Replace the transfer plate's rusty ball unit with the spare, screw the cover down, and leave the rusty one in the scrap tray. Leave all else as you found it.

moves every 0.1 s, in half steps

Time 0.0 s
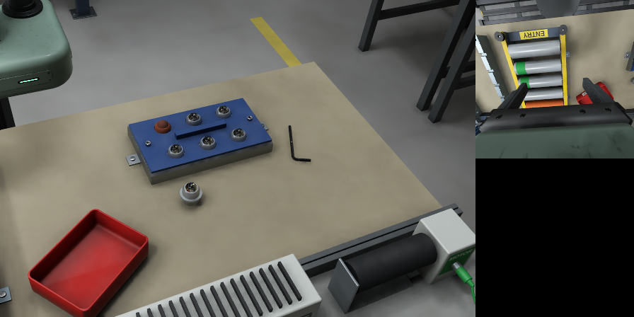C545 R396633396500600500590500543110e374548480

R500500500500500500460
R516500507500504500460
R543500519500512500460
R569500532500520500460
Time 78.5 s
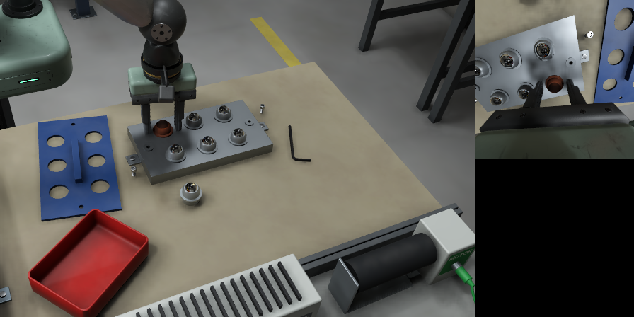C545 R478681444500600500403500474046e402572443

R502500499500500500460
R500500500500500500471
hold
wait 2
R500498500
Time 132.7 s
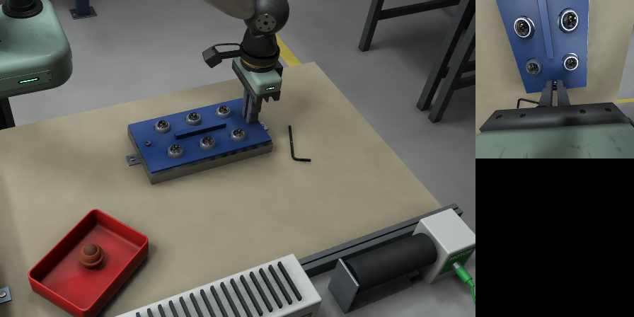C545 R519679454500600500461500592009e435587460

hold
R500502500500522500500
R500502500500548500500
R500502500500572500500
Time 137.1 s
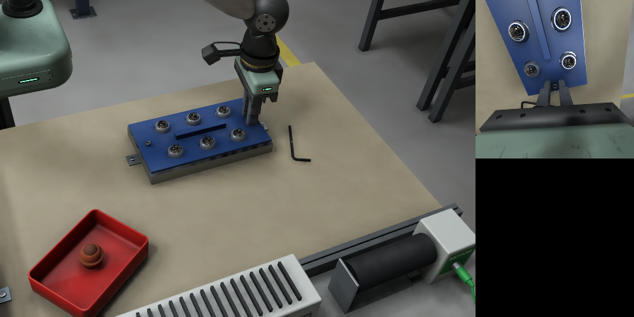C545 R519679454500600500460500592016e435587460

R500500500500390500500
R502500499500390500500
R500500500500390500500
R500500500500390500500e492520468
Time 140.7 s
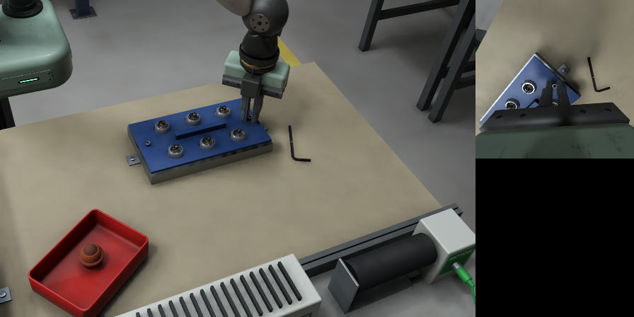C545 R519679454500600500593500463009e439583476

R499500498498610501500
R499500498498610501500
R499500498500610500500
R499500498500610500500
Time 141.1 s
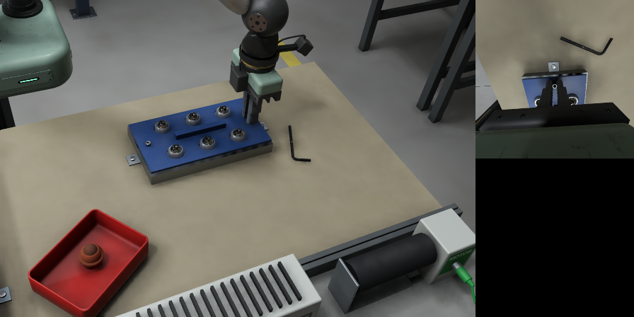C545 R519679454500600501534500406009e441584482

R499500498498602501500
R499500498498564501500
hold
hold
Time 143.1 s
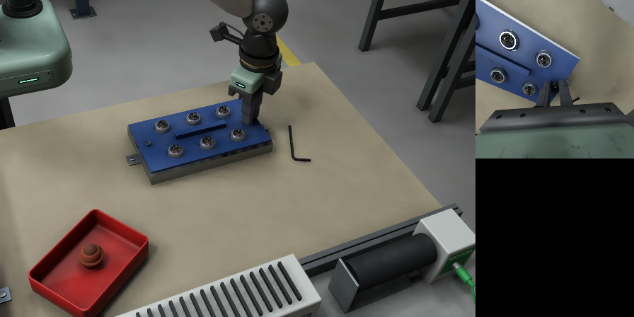C545 R519679454500600500541500591016e436585466

R500500500501390502500
R500500500501390502500
R502500499500390500500
R500500500500390500500
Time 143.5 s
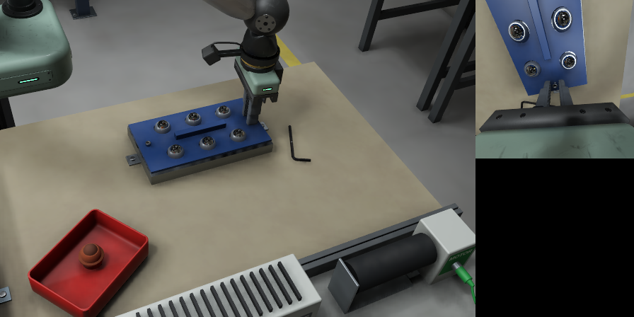C545 R519679454500600500460500592016e435587460

R500500500500390500500
R500500500500390500500
R498500501500390500500
R500500500500390500500
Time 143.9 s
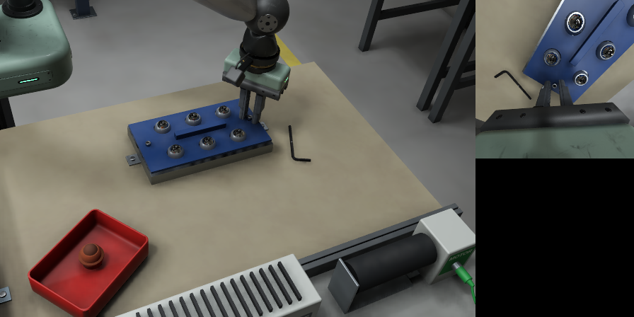C545 R519679454500600500405500532016e434590455

R500500500500390500500e493520469
R500500500500390500500
R500500497500390500500
R500500500500390500500
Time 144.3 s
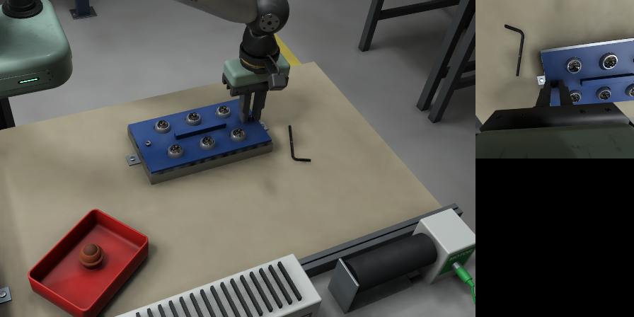C545 R519679454500600500413499451016e433594449

R501500502502398499500
R500500500502436499500
R500500500500478500500
hold
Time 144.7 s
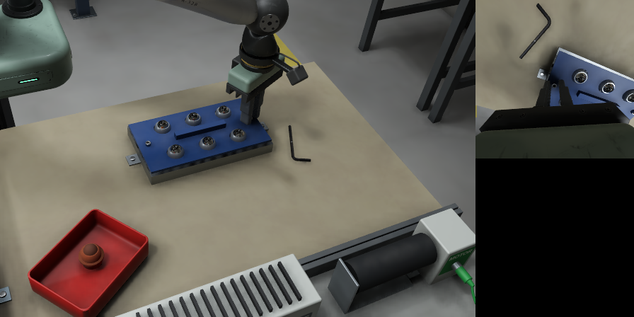C545 R519679454500600500438500421016e432596446

hold
R500500500500524500484
R500500500500550500500
R500500500500578500500
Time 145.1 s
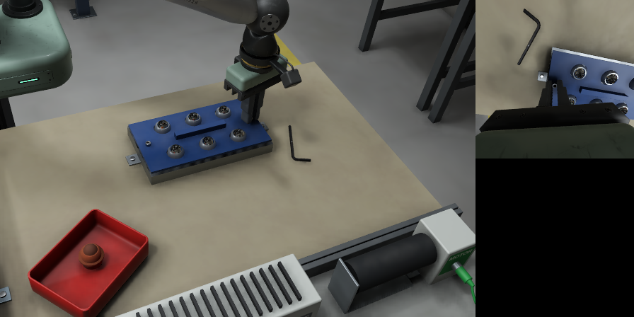C545 R519679454500600500420500440009e432595447

R499500498500600500500
R499500498500608500500
R500500500500610500500e503486520
R500500500500610500500
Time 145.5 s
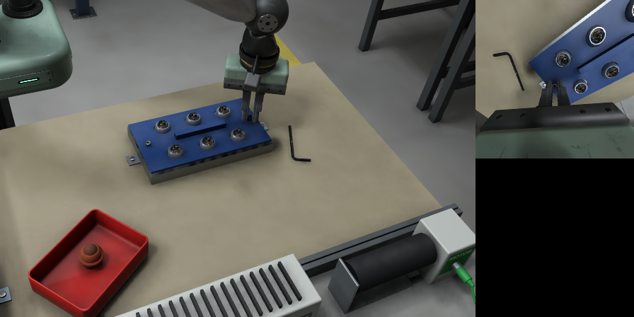C545 R519679454500600500401500517009e433591452

R500500500500610500500
R499500498500610500500
R500500500500610500500
R500500500498610501500
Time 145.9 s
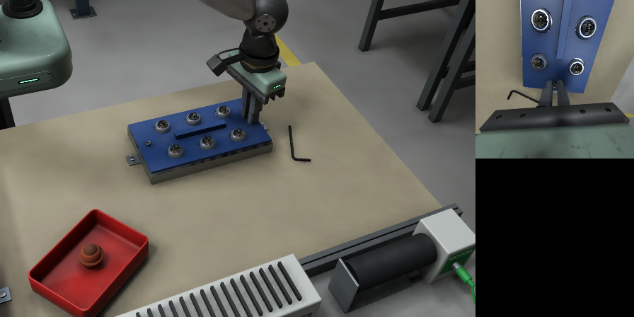C545 R519679454500600500447500585009e434588457

R500500500498610501500
R500500500500610500500
R499500498500610500500
R499500498500610500500
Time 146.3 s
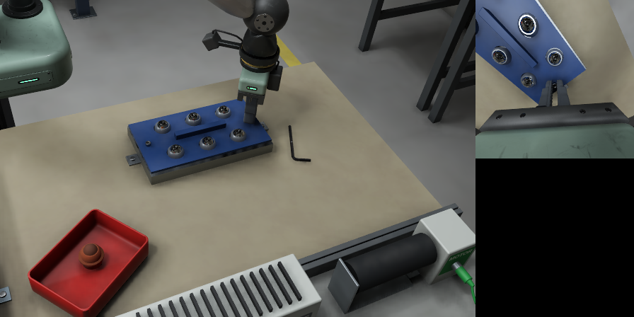C545 R519679454500600500527500596009e436586464

R499500498500610500500
R499500498500610500500
R499500498500610500500e506496521
R499500498500610500500
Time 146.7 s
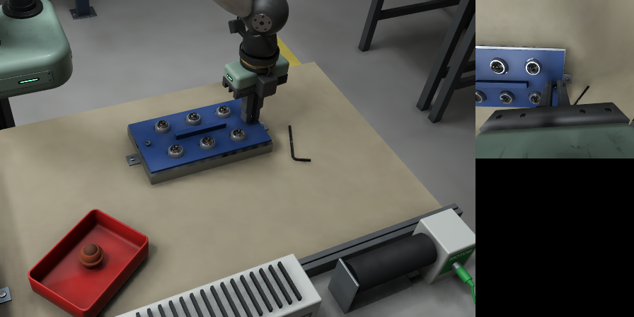C545 R519679454500600500590500544009e437584470

R499500498500610500500
R499500498498610501500
R499500498498610501500
R499500498500610500500
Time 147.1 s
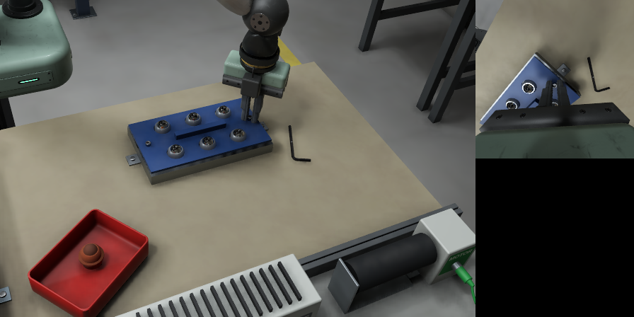C545 R519679454500600500593500463009e439584476

R499500498500610500500
R499500498498610501500
R499500498498610501500
R499500498500610500500
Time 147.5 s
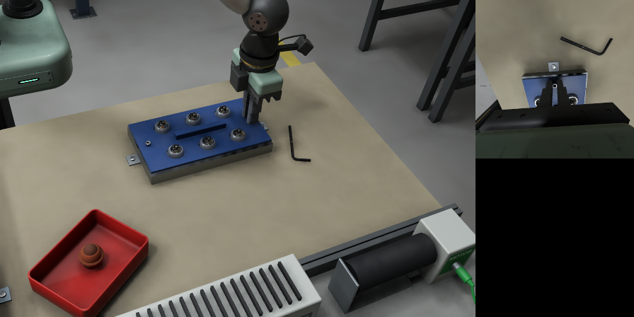C545 R519679454500600500534500406009e441584483

R499500498500602500500
R499500498498564501500
R499500498498522501500
hold
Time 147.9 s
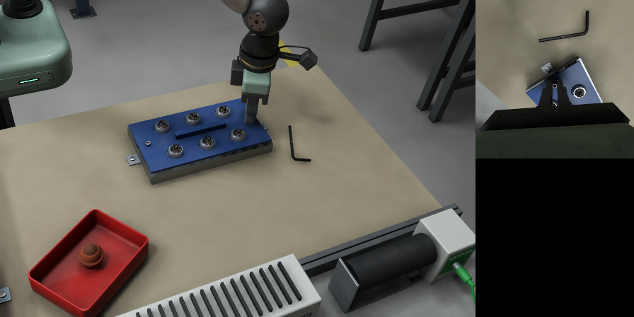C545 R519679454500600500496500400009e442585486

R499500498500500500500
R499500498500496500510
R499500498500476500507
R499500498498450501500
R500502503500422500500
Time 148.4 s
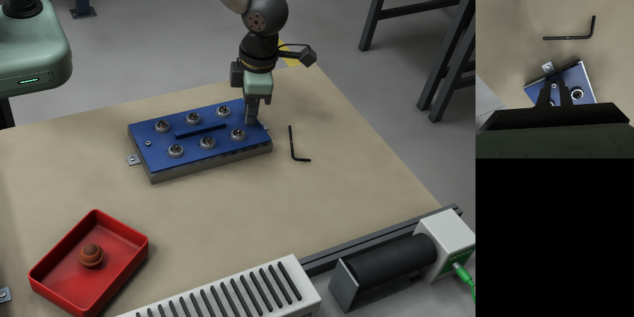C545 R519679454500600500514500401016e442584485

R501502502500400500500
R500500500500392500500
R500498500500390500500
R500498500500390500500
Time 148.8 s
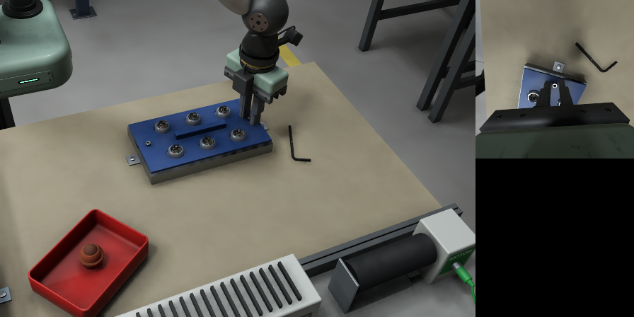C545 R519679454500600500580500441016e440584479

R500500500500390500500
R500500500500390500500
R500500500501390502500
R500500500501390502500e491506463
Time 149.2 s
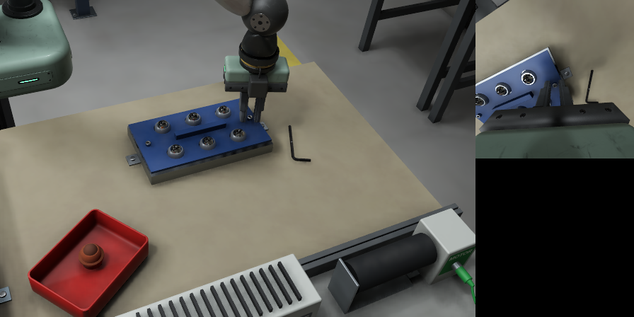C545 R519679454500600500598500520016e438584473

R500500500500390500500
R499500498500390500500
R501502502500390500500
R500502500500390500500
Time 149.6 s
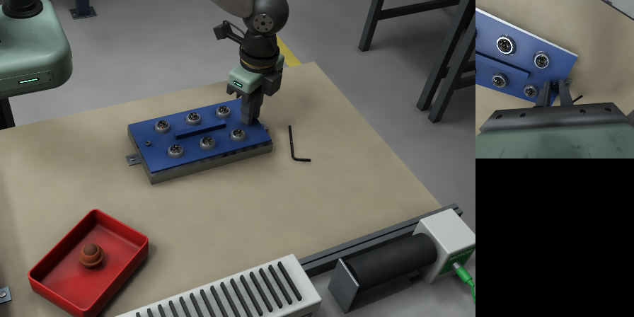C545 R519679454500600500551500586016e437585466

R498500501500390500500
R500500500500392500500
R500500500500390500500
R500500500500390500500
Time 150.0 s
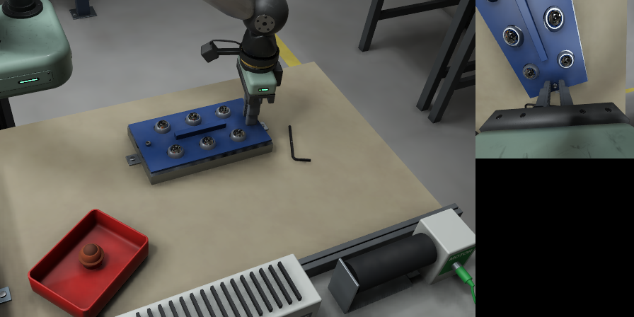C545 R519679454500600500470500595016e435587460

R500500500500390500500
R500500500500390500500
R500500500500390500500
R500502500500390500500e495520468
